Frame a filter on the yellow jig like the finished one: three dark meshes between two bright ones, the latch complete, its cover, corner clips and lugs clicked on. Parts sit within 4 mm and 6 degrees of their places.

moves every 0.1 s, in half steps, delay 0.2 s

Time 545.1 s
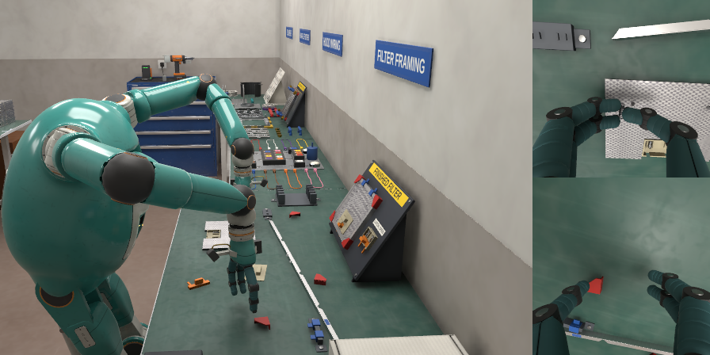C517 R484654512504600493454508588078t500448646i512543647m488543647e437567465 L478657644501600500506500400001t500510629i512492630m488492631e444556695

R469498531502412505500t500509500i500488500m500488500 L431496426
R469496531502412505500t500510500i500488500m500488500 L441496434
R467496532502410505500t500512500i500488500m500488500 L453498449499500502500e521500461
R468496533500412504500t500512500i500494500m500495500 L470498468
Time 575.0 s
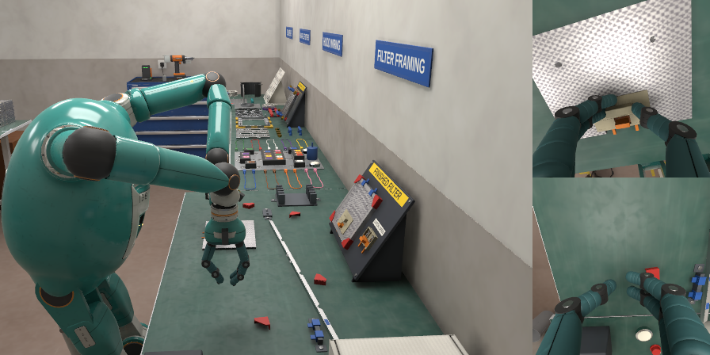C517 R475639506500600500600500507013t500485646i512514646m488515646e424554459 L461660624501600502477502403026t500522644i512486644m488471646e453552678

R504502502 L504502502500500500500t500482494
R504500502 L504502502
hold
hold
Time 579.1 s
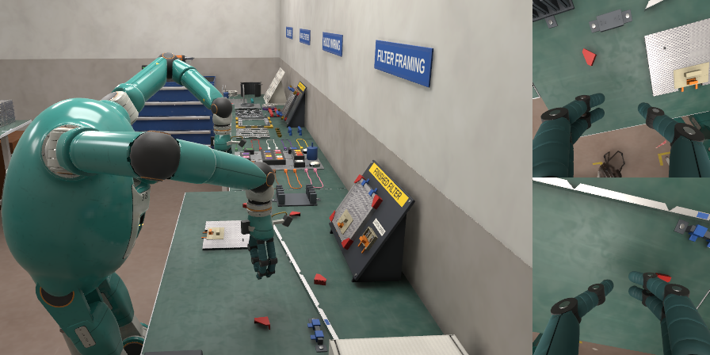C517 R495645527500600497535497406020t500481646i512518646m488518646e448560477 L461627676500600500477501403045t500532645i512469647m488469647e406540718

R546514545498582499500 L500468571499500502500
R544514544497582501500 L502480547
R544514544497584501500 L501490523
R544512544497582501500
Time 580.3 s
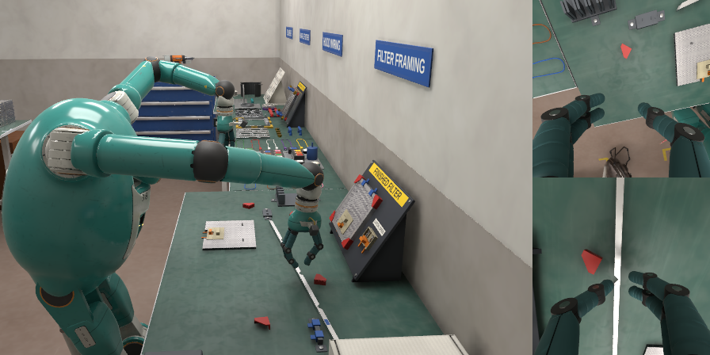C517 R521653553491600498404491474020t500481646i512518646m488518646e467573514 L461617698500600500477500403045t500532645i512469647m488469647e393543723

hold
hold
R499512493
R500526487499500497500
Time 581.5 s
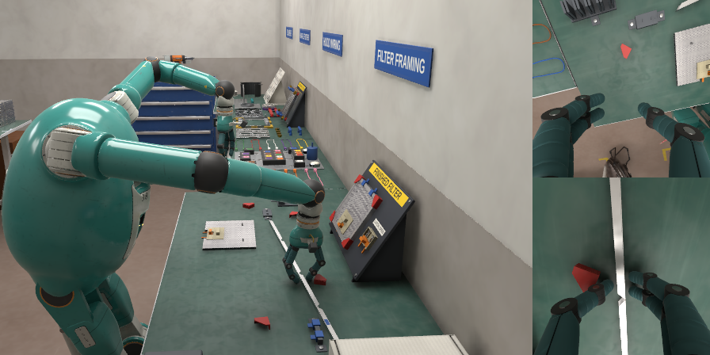C517 R522663551492600498402492480020t500481645i512518646m488518646e467579514 L461617697500600500477500403045t500532645i512469647m488469647e393543723

Rt500505500
Rt500505500i500496500m500495500
Rt500505500i500496500m500495500
Rt500505500i500496500m500495500
Rt500505500i500496500m500495500
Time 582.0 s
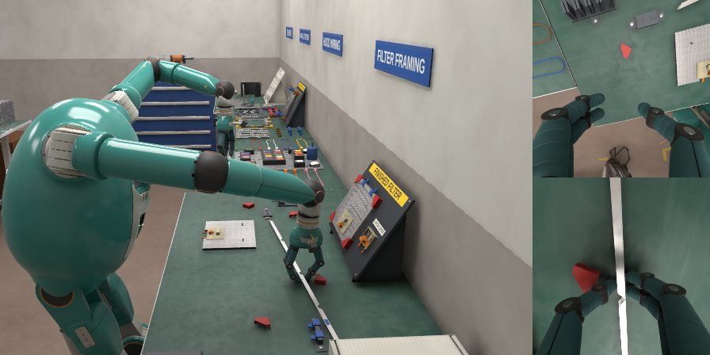C517 R522663551492600498402492480012t500485645i512514646m488514646e467579514 L461617697500600500477500403045t500532645i512469647m488469647e393543723

Rt500499500i500495500m500500499
Rt500504498i500498499m500497498
Rt500510495i500494497m500492496
Rt500516492i500490495m500488495
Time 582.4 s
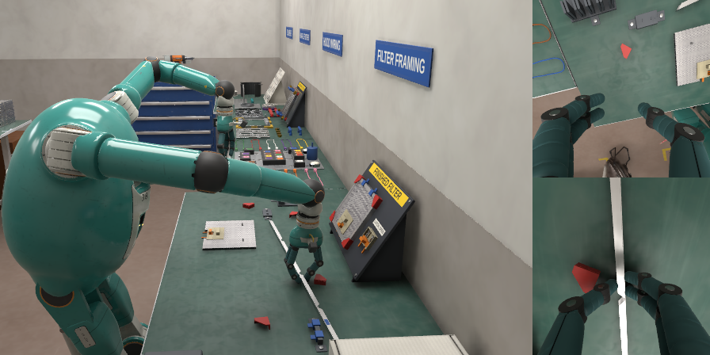C517 R522663551492600498402492480008t500487646i512512647m488512647e467579514 L461617697500600500477500403045t500532645i512469647m488469647e393543723

Rt500517492i500489495m500487495
Rt500515493
hold
hold
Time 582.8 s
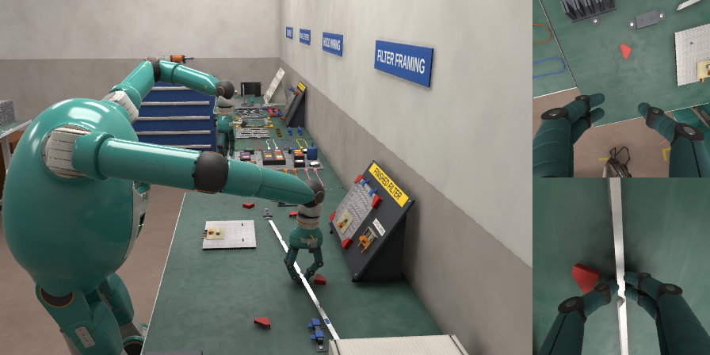C517 R522663551492600498402492480004t500490645i512511646m488510646e467579514 L461617697500600500477500403045t500532645i512469647m488469647e393543723

R500484500e502484501
R500468500
R502454501
R498452499
R501444498
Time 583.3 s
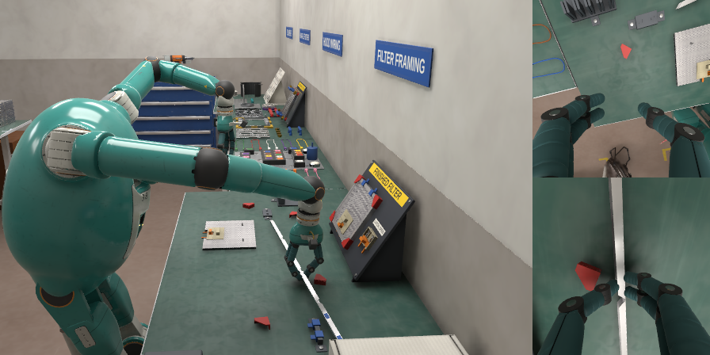C517 R522660551492600498402492480004t500490645i512511646m488510646e467576514 L461616697500600500477500403045t500532645i512469647m488469647e393543722

R500446500
R500446500
R499446502
R494446503
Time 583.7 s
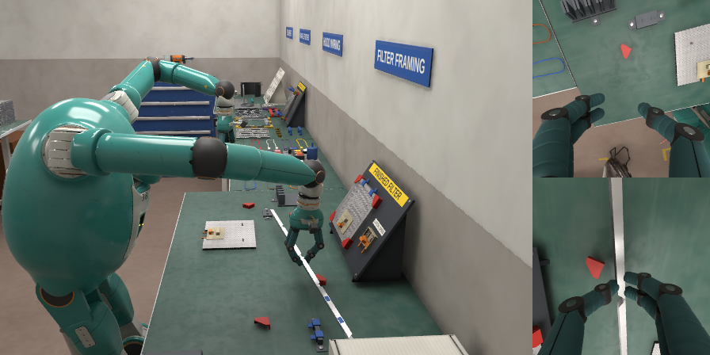C517 R522649551492600498402492480004t500490645i512511646m488510646e467570512 L461617697500600500477500403045t500532645i512469647m488469647e393543722

R487450507
R471462516499502502500
R454476523
R441490529502504501500
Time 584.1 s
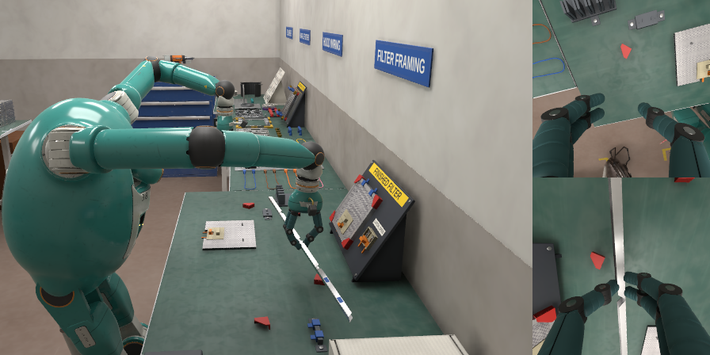C517 R521637551492600498402492480004t500490645i512511646m488510646e466563510 L461617697500600500477500403045t500532645i512469647m488469647e393543722

R436498534
R433500536500504500500
R431498535500504500500
R432500533501504503500e494482494
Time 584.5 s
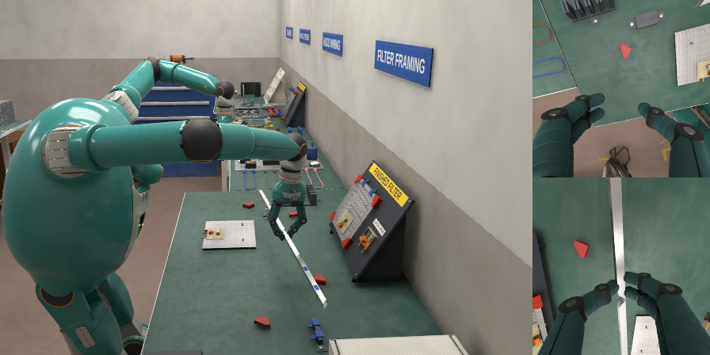C517 R509634557492600498402492482004t500490645i512511646m488510646e464559505 L461617697500600500477500403045t500532645i512469647m488469647e393543722

R433500534501504503500
R433500534
R432500533500502500500
R431498535500504500500
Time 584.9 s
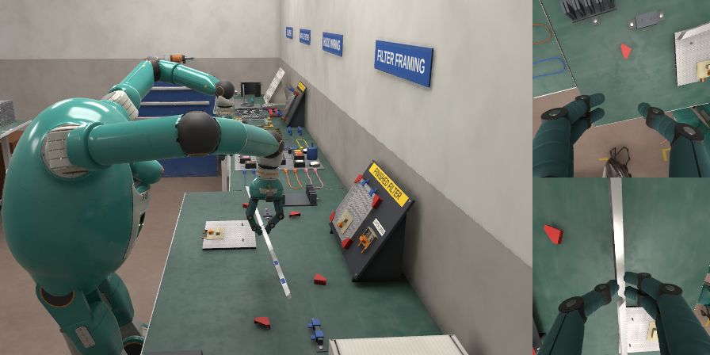C517 R494634565492600498401492485004t500490645i512510646m488510646e463555504 L461616697500600500477500403045t500532645i512469647m488469647e393543722

R433498536
R433500534502504501500
R433500534502504501500
R432500533
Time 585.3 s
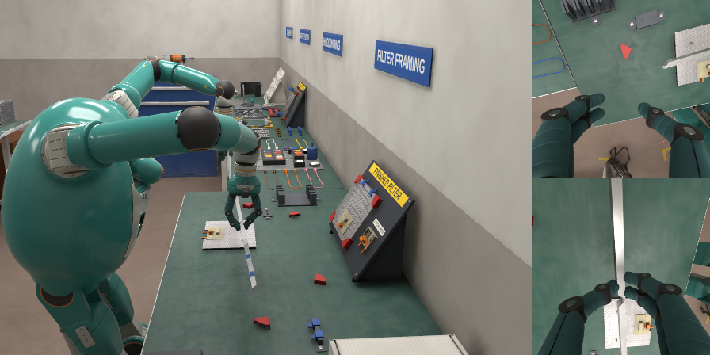C517 R479634572492600498401492487004t500490645i512511646m488510646e463553505 L461617697500600500477500403045t500532645i512469647m488469647e393543722

R431500535499504502500
R433500534e507488533
R431500535502504501500e505486537
R432500533
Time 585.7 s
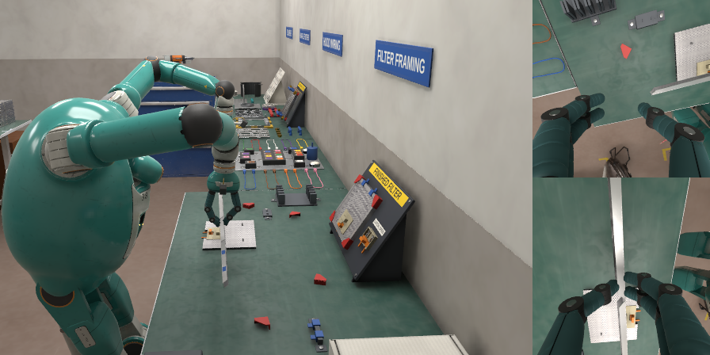C517 R465634579492600499401492490004t500490645i512510646m488510646e464552510 L461617697500600500477500403045t500532645i512469647m488469647e393543722

R433500534500504500500 L500498500
R443512530
R453526524501502503500
R470542513
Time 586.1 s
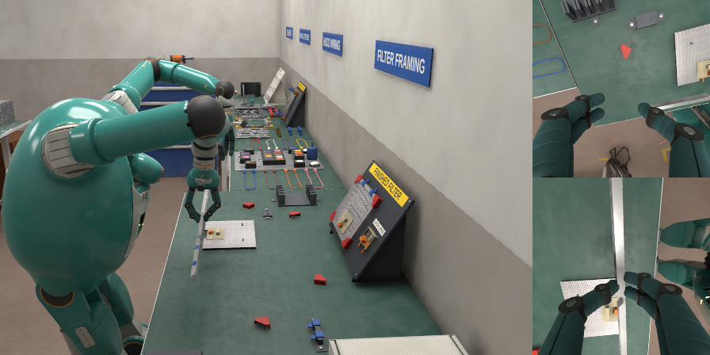C517 R450635587492600499401492493004t500490645i512511646m488510646e465549519 L461616697500600500477500403045t500532645i512469647m488469647e393543722

R488552505
R496556503
R500558500
R500558500
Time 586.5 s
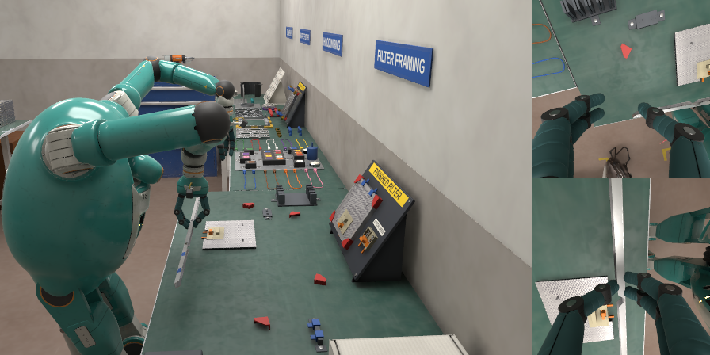C517 R443643590491600499401491494004t500490645i512510646m488510646e467554525 L461617698500600500477500403045t500532645i512469647m488469647e393543722

R500556500t500513494i500489495
R499550497e504528514
R500540500e502522513
R502530501
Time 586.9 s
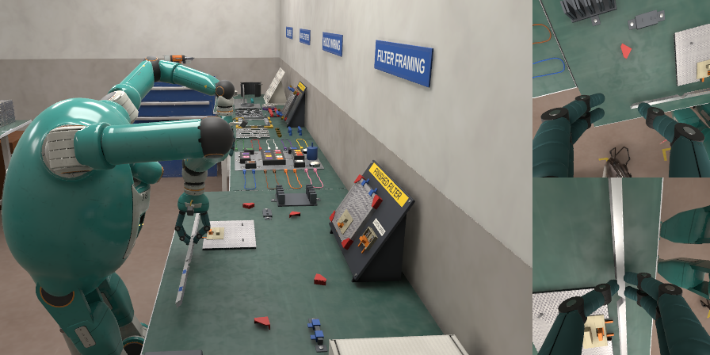C517 R443655590491600499401491494004t500490645i512510646m488510646e469563528 L461617698500600500477500403045t500532645i512469647m488469647e393543722

R500520500
R499512497
R500504500t500510496i500492497m500491496
Rt500504499i500497499m500497499
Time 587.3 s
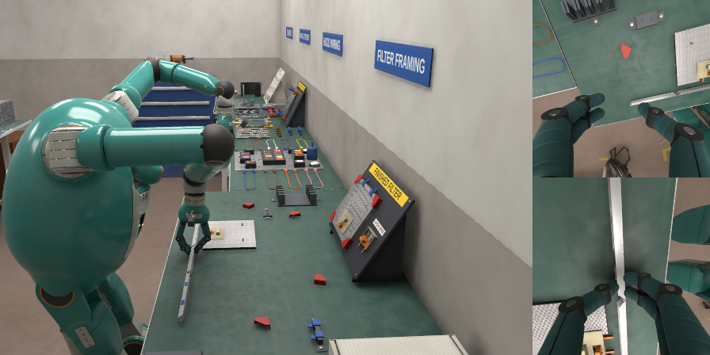C517 R443663590491600499401491494004t500489645i512510645m488510646e469568529 L461616698500600500477500403045t500532645i512469647m488469647e393543723

Rt500499500i500501500m500501500
Rt500498500i500502500m500502500
Rt500497500i500503500m500503500
Rt500496500i500504500m500504500
Rt500492500i500507500m500507500
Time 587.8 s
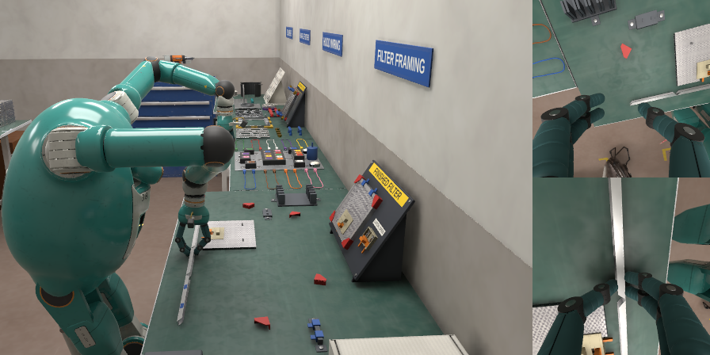C517 R443663590491600500401491494007t500488645i512512646m488512646e469568529 L461617698500600500477500403045t500532645i512469647m488469647e393543723

Rt500491500
Rt500491500
hold
R501498498
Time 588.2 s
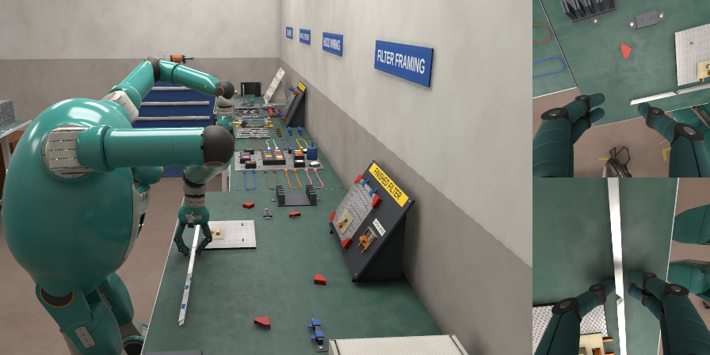C517 R443663590491600500401491494020t500481645i512518646m488518646e469568529 L461617698500600500477500403045t500532645i512469647m488469647e393543723

R501486498t500497501
R500472500t500501500
R499466502t500503500
R497468501498500499500
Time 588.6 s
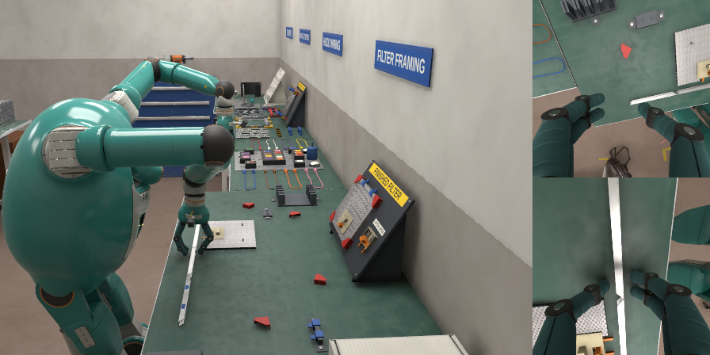C517 R443662590491600500401491494027t500475645i512520646m488520646e469567529 L461617698499600500477500403045t500532645i512469647m488469647e393543723

R500480500
R500494500500500500500
hold
hold
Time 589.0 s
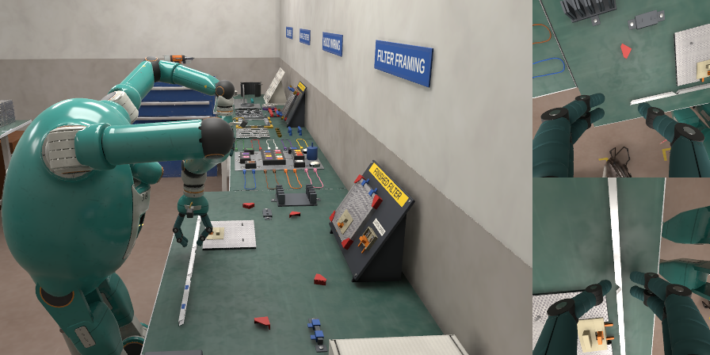C517 R443655590492600499401492494025t500478645i512520646m488520646e469563528 L461617698500600500477500403045t500532645i512469647m488469647e393543723

hold
Lt500507503i500493502m500494502
Lt500519504i500483503m500483503
Lt500531503i500468502m500468502
Lt500533499i500467499m500467499
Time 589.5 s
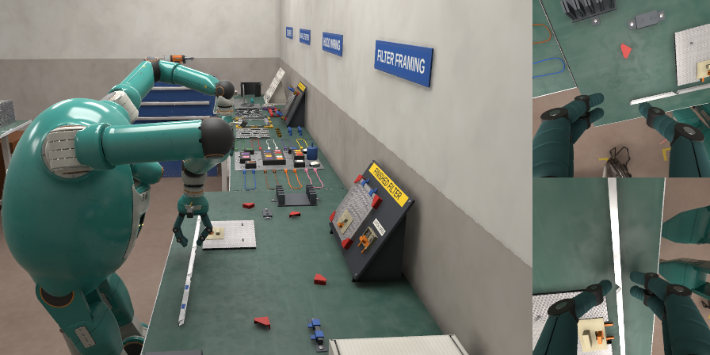C517 R443656590492600499401492494024t500478645i512520646m488520646e469563528 L461617698500600500477500403052t500536647i512466648m488466648e393543723

Lt500524497
Lt500514497i500485497m500485497
Lt500508497i500492498
hold
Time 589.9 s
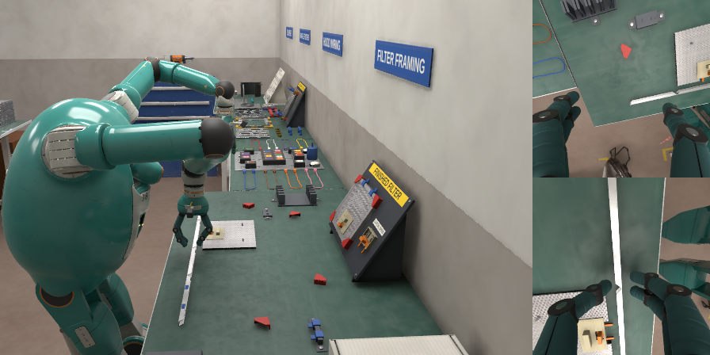C517 R443656590492600499401492494024t500478645i512520646m488520646e469563528 L461617698500600500477500403124t500572647i512431648m488431648e393543723

Rt500500501i500501501
Rt500493503i500508503m500508503 Lt500501500
Rt500476506i500525505m500525505 Lt500499500
Rt500461503i500542502m500541503
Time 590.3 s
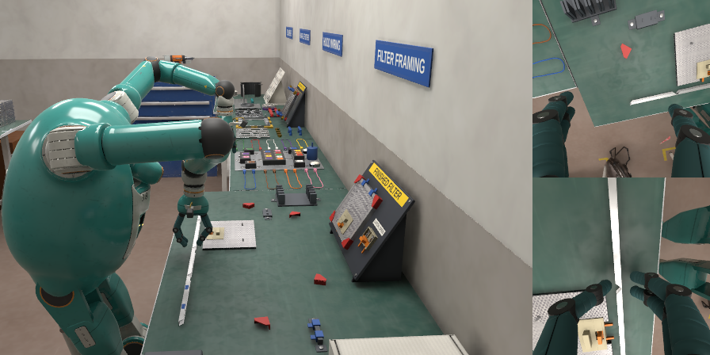C517 R443656590492600499401492494025t500478646i512521647m488520647e469563528 L461617698500600500477500403126t500576645i512426647m488426647e393543723

Rt500456498i500544498m500542498 Lt500499500
Rt500469495i500532495m500533495
Rt500482495i500517496
hold
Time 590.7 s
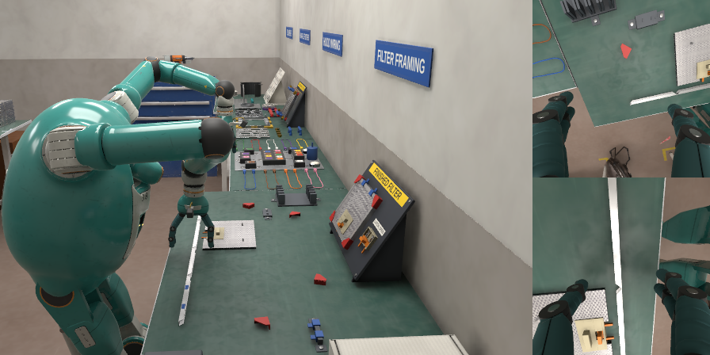C517 R443656590492600499401492494108t500437649i512563650m488561650e469563528 L461617698500600500477500403126t500575645i512426647m488426647e393543723

hold
hold
R515500494501498498500t500505500i500496500m500496500 L498504499500488500500t500495500i500504500m500504500
R533500486499496497500t500513500i500488500m500488500 L495510497501474498500t500487500i500512500m500512500
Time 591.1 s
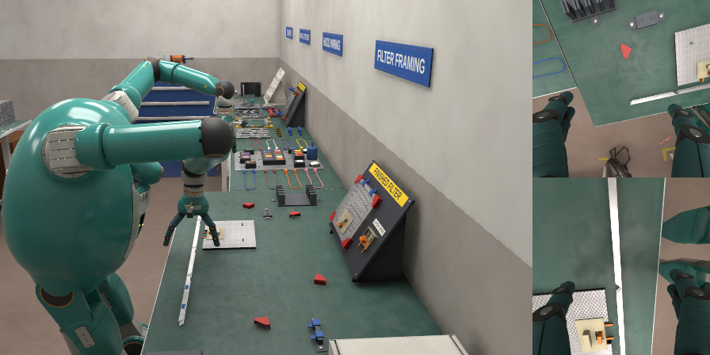C517 R443656590492600499401492494126t500425645i512574647m488574647e469563528 L461617698500600500477500403126t500575645i512426647m488426647e393543723

R555500475500492496500 L492516493501462498500
R575498466501490494500t500510499i500490499m500490499 L490520493500450500500t500490500i500511499m500510499
R588498459501488494500t500507500i500490500m500490500e494486453 L487526491500434500500t500493500i500511499m500510499
R595498459501486494500t500505500i500489500m500489500 L483530489500422500500t500495500i500511500m500511500
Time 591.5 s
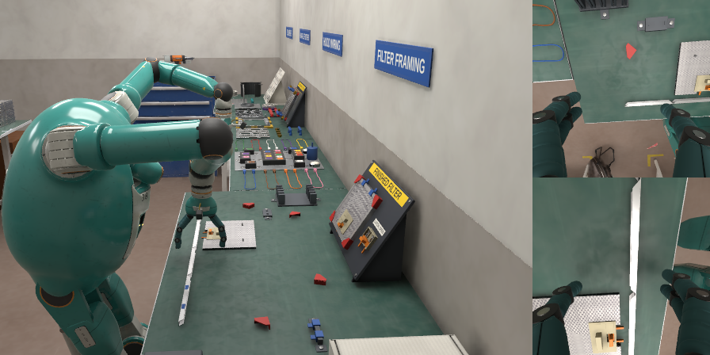C517 R451656587494600499401494489108t500437646i512563647m488562647e468562524 L460619697500600500498500400108t500563645i512438647m488437647e392544723

R597498460502486492500t500505500i500488500m500488500 L482532488500418500500t500495500i500512500m500512500
R595500456500486491500t500506500i500489500m500489500 L482532490500416500500t500494500i500513497m500512499
R595498456500486491500t500507500i500489495m500489495 L483532489500416500500t500493500i500512494m500512495
R595498459501486494500t500508500i500488490m500488490 L483532489500416500500t500492500i500513487m500512489
